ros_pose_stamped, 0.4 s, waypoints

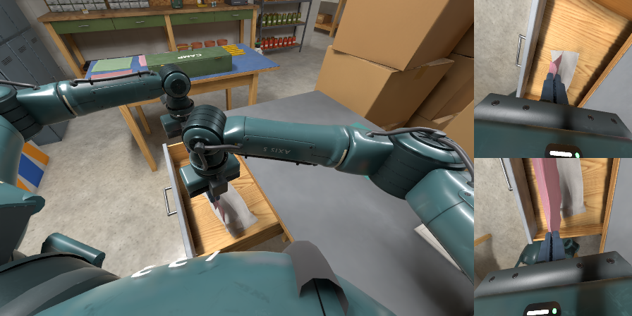R 316 154 902, 5 6 -100, 74 -67 0, 2. L 457 295 897, 0 1 -100, 75 -67 -1, 2. Base. Head 18 46. Camera 106 25 1281, 66 22 -72, 31 -95 0
right_pose: {position: {x: 0.3161, y: 0.1542, z: 0.9018}, orientation: {x: -0.914, y: -0.403, z: -0.035, w: 0.016}}
right_gripper: {position: 0.0023}
left_pose: {position: {x: 0.4574, y: 0.2954, z: 0.8972}, orientation: {x: -0.913, y: -0.409, z: -0.001, w: 0.003}}
left_gripper: {position: 0.0024}
base: {forward: 0.0000, left: 0.0000, turn_left: 0.000}
head: {pan: 0.320, tilt: 0.799}

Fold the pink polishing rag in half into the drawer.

right_pose: {position: {x: 0.3161, y: 0.1542, z: 0.8958}, orientation: {x: -0.914, y: -0.404, z: -0.035, w: 0.016}}
right_gripper: {position: 0.0000}
left_pose: {position: {x: 0.4568, y: 0.2973, z: 0.8912}, orientation: {x: -0.912, y: -0.409, z: -0.001, w: 0.003}}
left_gripper: {position: 0.0000}
base: {forward: 0.0000, left: -0.0001, turn_left: 0.000}
